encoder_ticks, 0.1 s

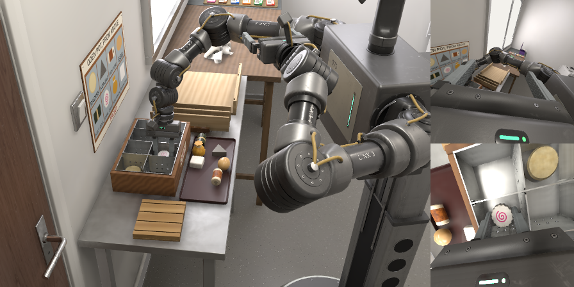R joints 87 38 -115 80 -51 10 -120, 590 -295 74, 6 25 -97, 96 -27 -1, 41. L joints 99 31 -56 143 -37 -17 -52, 322 -52 595, 9 -99 -7, -100 -9 -2, 110. Torso joints 845. Base. Camera 633 1022 1068, -13 -80 -58, -99 16 1
3043,2481,742,2957,1469,2167,680,41,3177,2397,1411,3677,1631,1854,1456,110,845,0,0,2048

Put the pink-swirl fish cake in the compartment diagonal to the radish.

3016,2473,739,2934,1490,2161,668,40,3177,2398,1411,3678,1631,1853,1457,110,845,0,0,2048
